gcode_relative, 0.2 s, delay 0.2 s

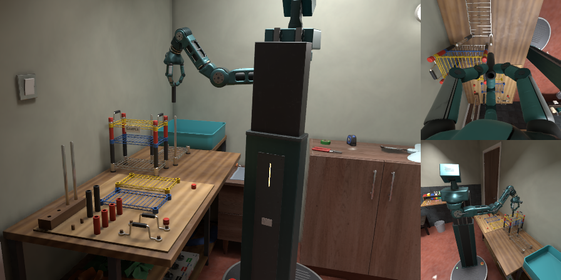R -36 577 433, 0 0 -100, -26 -97 0, 14, tips 0 -15 152, 12 7 152, -15 9 151. Base. Camera -1529 -474 603, 85 47 -24, 49 -87 2

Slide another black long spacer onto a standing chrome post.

G91 G1 X-0.2 Y-0.7 Z-18.8 A0.0 B0.0 C0.0 S0.0
